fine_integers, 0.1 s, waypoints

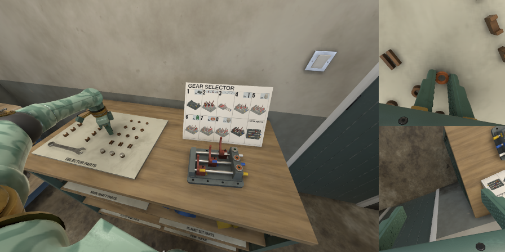R 516 -368 481, 0 0 -100, 0 100 0, 110. L 453 629 33, 0 1 -100, 61 80 1, 19. Base. Camera 137 31 525, 70 27 -66, 36 -93 0
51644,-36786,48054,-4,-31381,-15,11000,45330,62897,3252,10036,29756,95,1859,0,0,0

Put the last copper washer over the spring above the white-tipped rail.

51603,-36797,48075,-6,-31413,-3,11000,45415,61125,10773,10005,29700,-8,0,24,-52,9
